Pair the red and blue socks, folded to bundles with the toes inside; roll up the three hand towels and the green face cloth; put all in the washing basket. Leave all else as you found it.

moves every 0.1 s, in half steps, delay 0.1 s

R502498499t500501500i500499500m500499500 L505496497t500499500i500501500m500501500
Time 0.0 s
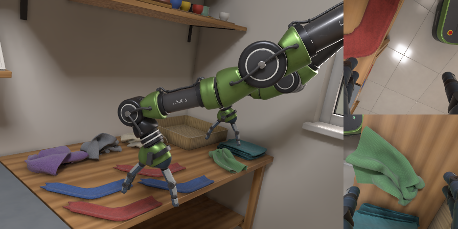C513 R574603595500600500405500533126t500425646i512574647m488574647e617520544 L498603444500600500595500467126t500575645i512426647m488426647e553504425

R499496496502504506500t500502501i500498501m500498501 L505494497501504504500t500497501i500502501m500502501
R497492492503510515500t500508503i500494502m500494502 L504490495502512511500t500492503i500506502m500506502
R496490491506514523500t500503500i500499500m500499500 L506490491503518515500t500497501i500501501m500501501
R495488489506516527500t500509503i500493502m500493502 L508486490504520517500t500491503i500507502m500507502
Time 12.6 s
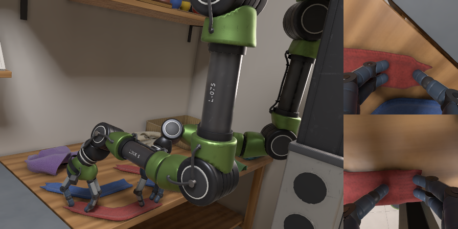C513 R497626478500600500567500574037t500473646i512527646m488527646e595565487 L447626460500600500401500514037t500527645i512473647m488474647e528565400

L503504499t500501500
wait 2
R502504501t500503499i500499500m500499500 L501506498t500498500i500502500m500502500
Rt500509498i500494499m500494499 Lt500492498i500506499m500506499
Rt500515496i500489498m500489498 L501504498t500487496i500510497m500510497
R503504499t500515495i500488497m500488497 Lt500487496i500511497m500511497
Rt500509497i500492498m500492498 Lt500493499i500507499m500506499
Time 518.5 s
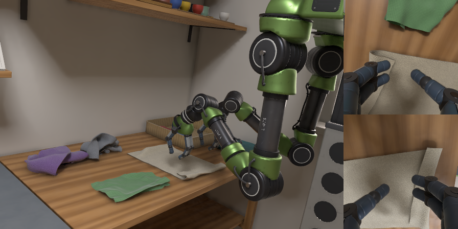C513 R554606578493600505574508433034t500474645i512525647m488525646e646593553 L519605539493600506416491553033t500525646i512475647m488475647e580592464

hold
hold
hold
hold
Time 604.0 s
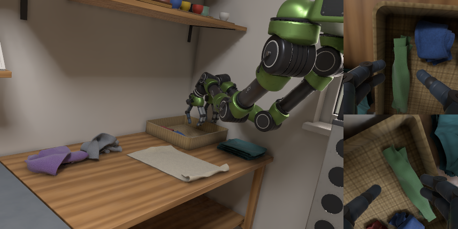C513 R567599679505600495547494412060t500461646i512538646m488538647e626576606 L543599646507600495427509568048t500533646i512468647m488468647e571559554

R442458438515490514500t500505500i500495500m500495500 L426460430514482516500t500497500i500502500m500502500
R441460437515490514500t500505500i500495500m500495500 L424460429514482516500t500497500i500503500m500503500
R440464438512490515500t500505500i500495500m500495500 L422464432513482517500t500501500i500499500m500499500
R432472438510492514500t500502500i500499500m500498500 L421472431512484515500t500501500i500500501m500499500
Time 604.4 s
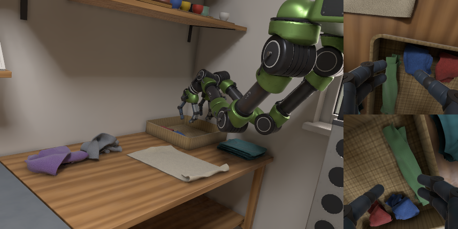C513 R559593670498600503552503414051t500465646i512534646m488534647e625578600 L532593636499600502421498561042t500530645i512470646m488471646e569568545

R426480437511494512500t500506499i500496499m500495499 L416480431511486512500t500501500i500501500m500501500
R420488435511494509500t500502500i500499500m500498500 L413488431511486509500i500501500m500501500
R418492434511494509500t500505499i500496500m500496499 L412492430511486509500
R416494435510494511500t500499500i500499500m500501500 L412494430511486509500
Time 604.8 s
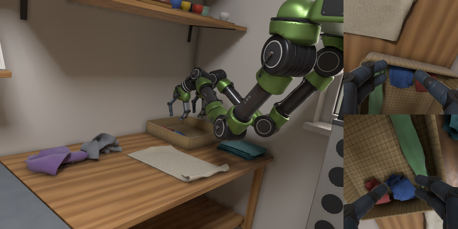C513 R545589658489599510555514418041t500471645i512529646m488528647e622579594 L515589624489599510416485552042t500530645i512471647m488471647e566573537

R416496435510494511500t500499500i500501500m500499500 L412494430511486509500
R416496435510494511500i500500501m500501500 L413492431511486509500t500496499i500503499m500503499
R416496435510494511500 L413494431511486509500t500500501i500501500m500501500
R417496436510494511500i500499500 L412494433511486509500t500497500i500503500m500502500
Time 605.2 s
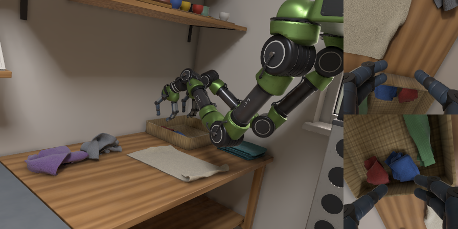C513 R530588648483597516557522421041t500471645i512529646m488528646e617578589 L500588612483597516413478543041t500530645i512472646m488472646e562577529

R422496439511494509500 L417494436511488509500t500501500i500499500m500499500
R445496456507496507500 L442494454507492507500i500499500m500499500
Lt500501500
hold
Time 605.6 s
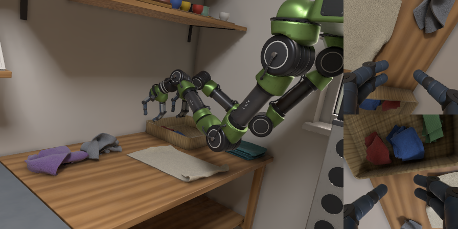C513 R517588638478596520558529424040t500471645i512528647m488528646e612576585 L486587603478595520411472536038t500528645i512473646m488473646e559579523

hold
hold
hold
hold
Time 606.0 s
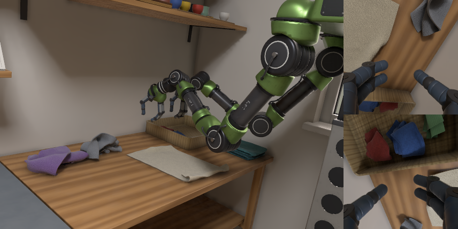C513 R515588637477595521558530424040t500471645i512528647m488528646e612576584 L484587601477595520411471535040t500529645i512472646m488472646e559579522

L502500501
L503500502
hold
hold
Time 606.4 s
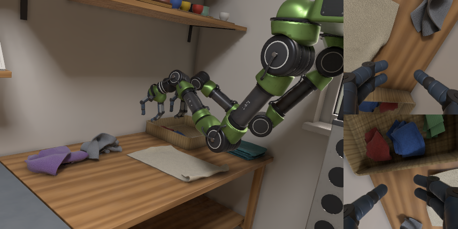C513 R515588637477595521558530424040t500471645i512528647m488528646e612576584 L484587601477595520411471535040t500529645i512472646m488472646e559579522

hold
hold
B500503500
B500511500
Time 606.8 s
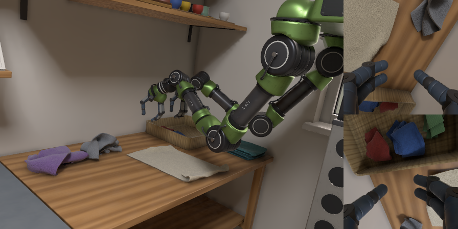C513 R515588637477595521558530424040t500471645i512528647m488528646e612576584 L484587601477595520411471535040t500529645i512472646m488472646e559579522

B500523500
B499535500
B499545500
B499553500
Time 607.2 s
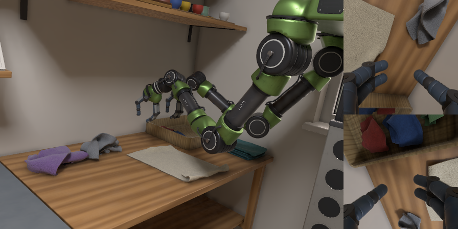C513 R508588629477595520558530424040t500471645i512528647m488528646e606576577 L477587593476595520411470535040t500529645i512472646m488472646e553579516

B500559500
B500562500
B499562500
B499560501
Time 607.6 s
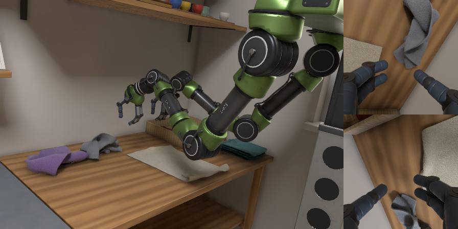C513 R490588609477595521558530424040t500471645i512528647m488528646e589576559 L459587573477595520411471535040t500529645i512472646m488472646e536579497

R503498499 B499555501
B499549500
B500540500
B500529500
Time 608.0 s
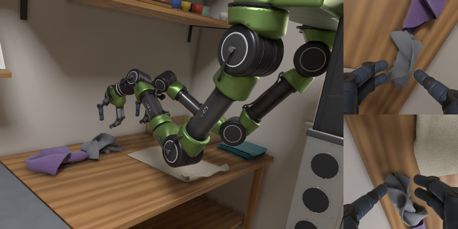C513 R474588590477595521558531425040t500471645i512528647m488528646e573576540 L443587555477595521411471535040t500529645i512472646m488472646e520579478

B500517500
hold
hold
hold
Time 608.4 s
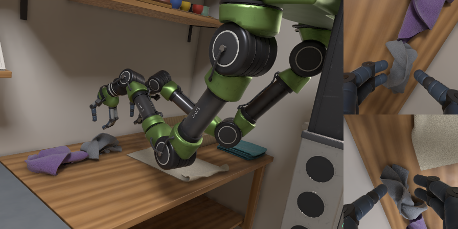C513 R470588586477595521558530425040t500471645i512528647m488528646e567576534 L439587551477595521411471535040t500529645i512472646m488472646e514579472

hold
hold
hold
hold
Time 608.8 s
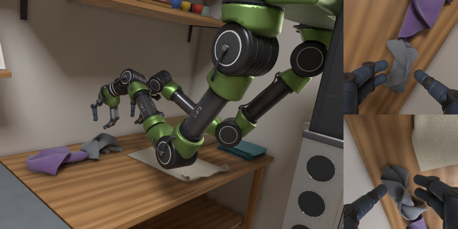C513 R470588587477595521558530424040t500471645i512528647m488528646e567576534 L440587551477595520411471535040t500529645i512472646m488472646e515579472

hold
hold
R490514508498500499500t500498500i500502500m500502500 L500498496
R478530517496502495500t500496500i500504500m500504500 L498498492
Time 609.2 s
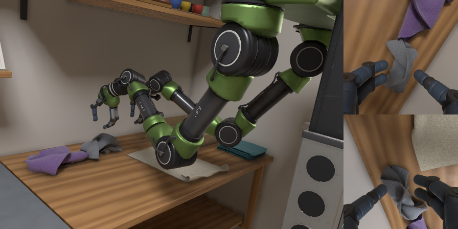C513 R470588587477595521558530424040t500471645i512528647m488528646e567576534 L440587551477595520411471535040t500529645i512472646m488472646e514579472

R468540525494502494500 L495498490
R464542527494502494500t500496500i500504500m500504500 L495498490
R464544527494502494500i500503500 L495498490
R465544525494502494500t500496500i500505500m500504500 L496498491
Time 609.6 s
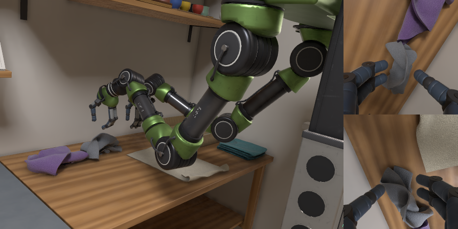C513 R464595591481597518558526423049t500466645i512532647m488533646e563572536 L438587549477595520411471535040t500529645i512472646m488472646e514580471

R467542526493502496500 L496496491
R466542528493504496500t500496500i500504500m500504500 L496496491
R466544528493504496500i500503500m500503500 L495496490
R467540526494502494500 L496498491
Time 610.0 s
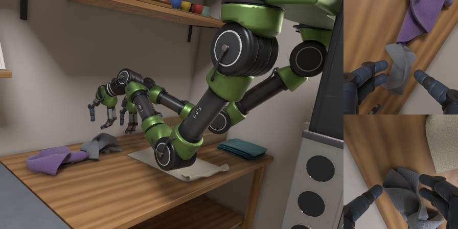C513 R458603596485598514558520421057t500462645i512537646m488536646e557566540 L438587548477595520411471535040t500529645i512472646m488472646e514580471

R478528517 L498498492
R490512508498500499500m500501500
R500502500
hold
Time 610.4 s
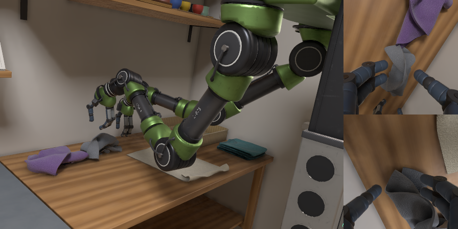C513 R454608598487599512558517420059t500461645i512538646m488538646e551559544 L437587547477595520411471535040t500529645i512472646m488472646e514580470

hold
hold
R486498503498500496500
R471496505494500494500
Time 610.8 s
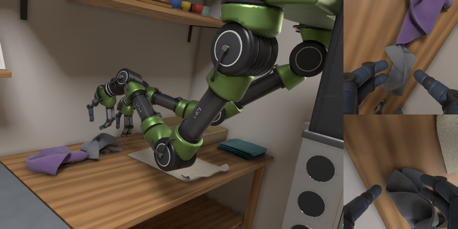C513 R454608598487598512558517420059t500461645i512538646m488538646e551559543 L437587547477595520411471535040t500529645i512472646m488472646e514580470

R460492508493500493500
R461494506493500493500
R473494505
hold
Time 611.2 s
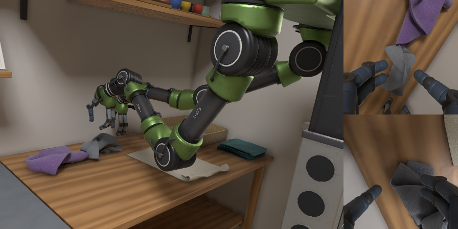C513 R447608600492599508558511419059t500461645i512538646m488538646e543547547 L437587547477595520411471535040t500529645i512472646m488472646e514580470

hold
hold
R506496499
hold
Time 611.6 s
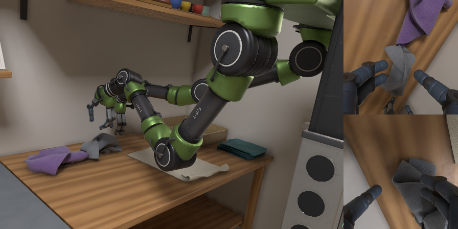C513 R446607600492599507558511419059t500461645i512538646m488538646e540542548 L437587547477595520411471535040t500529645i512472646m488472646e514580470

hold
hold
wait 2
R507496497
hold
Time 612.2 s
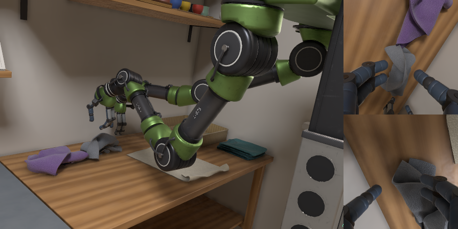C513 R446607600492599507558511419059t500461645i512538646m488538646e540542548 L437587547477595520411471535040t500529645i512472646m488472646e514580470

hold
R506496499
hold
hold
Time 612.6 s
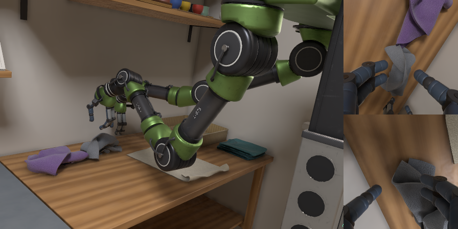C513 R447607600492599507558511419059t500461645i512538646m488538646e541543548 L437587547477595520411471535040t500529645i512472646m488472646e514580470

hold
R504502498 L503502499
R504516498e493504503 L503516499e496514502
R504534498e493518503 L503534499e496532502
R504552500e492530505 L501552498e497546501
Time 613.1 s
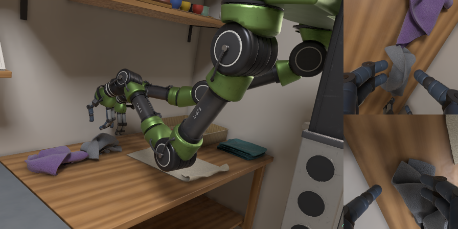C513 R447608600492599507558511419059t500461645i512538646m488538646e541543548 L437587547477595520411471535040t500529645i512472646m488472646e514581470

R503554499e492534505 L500556500e497550501
R504552500e493538503 L501554498e497550501
R504546498e496540502 L503548499e496548502
R504538498e496542502 L503540499e495546504
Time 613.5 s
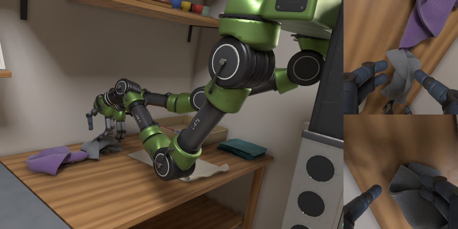C513 R447618600492599507558510419059t500461645i512538646m488538646e540550548 L437597547477595520411471535040t500529645i512472646m488472646e514589470

R504524498500500500500e499540502 L503526499e493538507
hold
hold
Rm500500501
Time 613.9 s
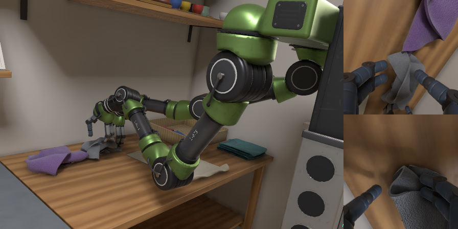C513 R447623600492599507558510419059t500461645i512538646m488538646e541558548 L437602547477595520411471535040t500529645i512472646m488472646e514596470

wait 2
Rt500501500i500499500
R506504499t500505500i500496500m500496500
Rt500503500i500497500m500497500
R504506498t500501500i500499500m500499500
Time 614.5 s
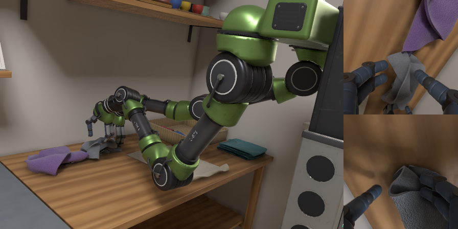C513 R447623600492599507558510419057t500463645i512537646m488537646e541558548 L437603547477595520411471535040t500529645i512472646m488472646e514596470

Rt500509499i500493499m500492499
Rt500502500i500497500m500497500
Rt500505499i500496499m500496500
Rt500511498i500491499m500491499
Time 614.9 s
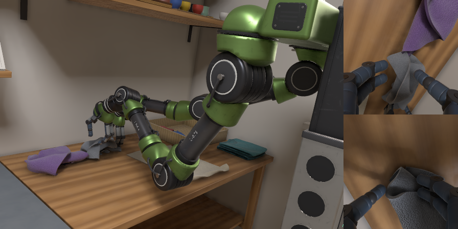C513 R447623600492599507558510419046t500469645i512532646m488533646e540558548 L437602547477595520411471535040t500529645i512472646m488472646e514596470

Rt500516496i500487498m500487498
R504502500t500517495i500486497m500485497
R504502500t500512497i500489498m500488498
R504502500t500505500m500493500
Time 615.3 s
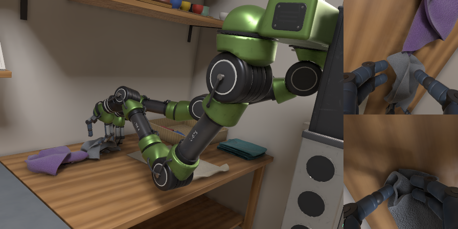C513 R447623600492599507558510419022t500483641i512521644m488522644e540558548 L437603547477595520411471535040t500529645i512472646m488472646e514596470

R504502498t500499502i500498501m500498501
Rt500497503i500501502m500500502
R504500498t500497503m500501502
Rt500497502i500502501
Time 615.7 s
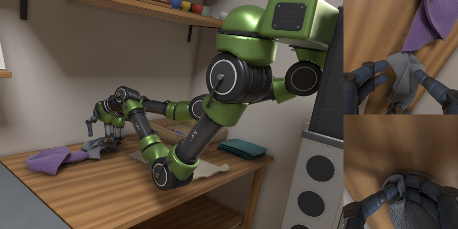C513 R447624600492599507558510419013t500486642i512516644m488516644e540558548 L437603547477595520411471535040t500529645i512472646m488472646e514596470

Rt500497501m500502501
Rt500496501i500503501m500504501
Rt500494501i500504501m500505501
Rt500494501i500504501m500505501
Rt500496501i500503501m500505502
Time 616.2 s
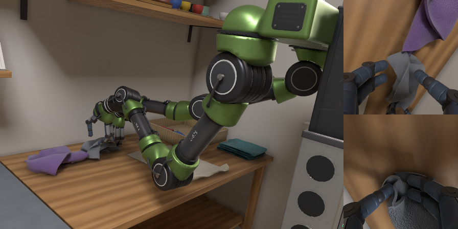C513 R447624600492599507558510419020t500481645i512519646m488518645e540558548 L437603547477595520411471535040t500529645i512472646m488472646e514596470

Rm500505502
Rt500502500i500499500m500501501
Rt500507498i500494498m500496499
Rt500512496i500491497m500492498
Ri500492498
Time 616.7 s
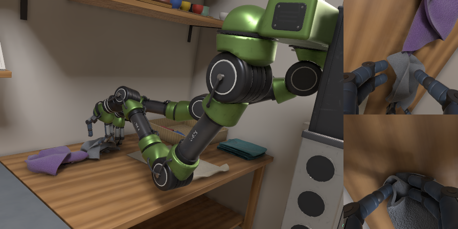C513 R447624600492599507558510419020t500481644i512518646m488518646e540558548 L437603547477595520411471535040t500529645i512472646m488472646e514596470

Rt500512496i500490497m500490497
Ri500493498
Rt500509496i500491497m500491497
Rt500507498i500493499
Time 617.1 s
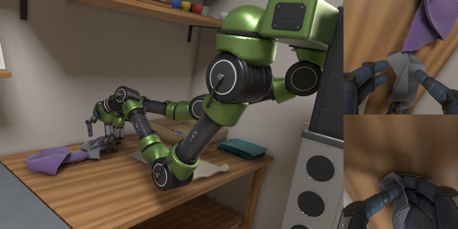C513 R447624600492599507558510419001t500492641i512510643m488511644e540558548 L437603547477595520411471535040t500529645i512472646m488472646e514596470

Rt500509496i500491497m500491497
Rt500510496i500491497m500491497
Rt500511495i500491496m500490496
Rm500490496
Ri500491496m500489496
hold
Rt500511495i500490496
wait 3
Ri500490496m500489495
hold
Rt500512495
hold
Rt500512494m500488495
Rt500512494i500489495
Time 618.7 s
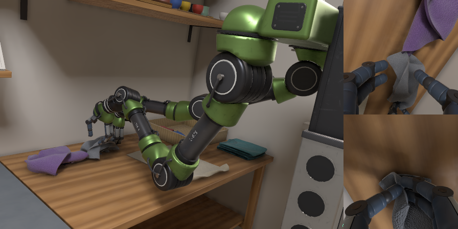C513 R447624600492599507558510419000t500494642i512507644m488509645e540558548 L437603547477595520411471535040t500529645i512472646m488472646e514596470

R504494498
R507480497503500502500 L504492498501500498500
R512464496504500505500 L505484496
R517452492506500506500 L505478496
R521446490505500508500 L506476494
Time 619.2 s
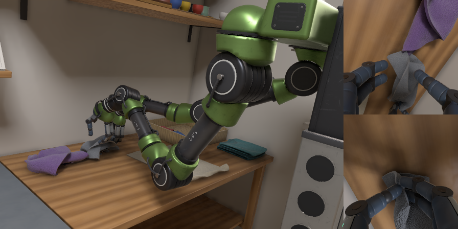C513 R447621600491599509558513420000t500494642i512506644m488509645e542561547 L437601546477595521411471535040t500529645i512472646m488472646e513596470

R525442487506500506500t500512494i500491496m500487495 L507474493
R530440486506498506500 L510470492
R534438484506496506500 L511466490
R538438481507496507500t500512494 L514466490
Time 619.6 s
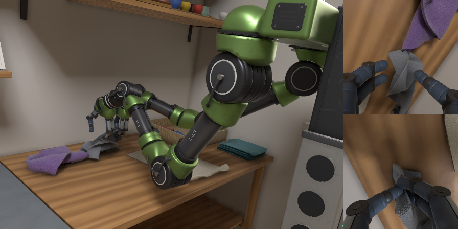C513 R451611598487598512558518420000t500495642i512503643m488508645e548571544 L438597545477595521411471534040t500529645i512472646m488472646e513595471

R541438481507496507500 L515466488
R542440479506496506500i500493497 L515470488
R545442477507496504500 L515472488
R548446473507496504500 L514476490
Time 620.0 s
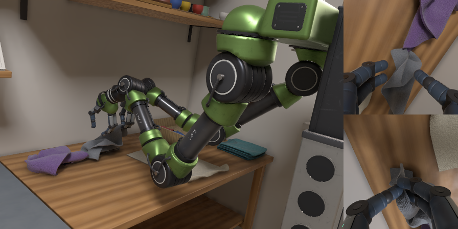C513 R458600594482597516559524423000t500495642i512502643m488508645e553579541 L440591543477595521411471535040t500529645i512472646m488472646e512595472

R550448470507498504500 L514480490
R551450468505498503500 L512482489
R551452468505496503500 L512484489
R548454469505496503500 L511486490
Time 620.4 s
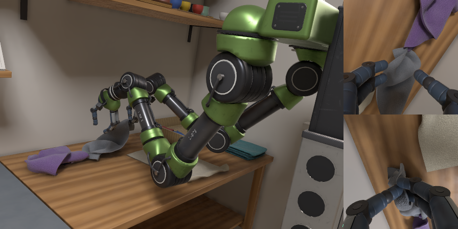C513 R465593590479596519559528425000t500495642i512502643m488508645e558584538 L442588542477595521411471534040t500529645i512472646m488472646e513595472

R534468479 L509490494
R519482488
R507494497500500500500
R501498498
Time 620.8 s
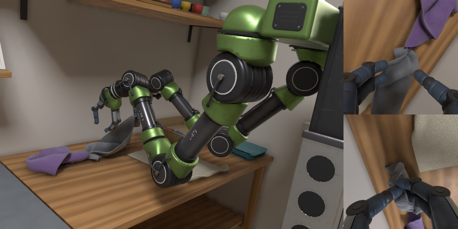C513 R471587586477595521560531426000t500495642i512502643m488508645e562587536 L443587541477595521411471535040t500529645i512472646m488472646e513595472

hold
hold
hold
hold
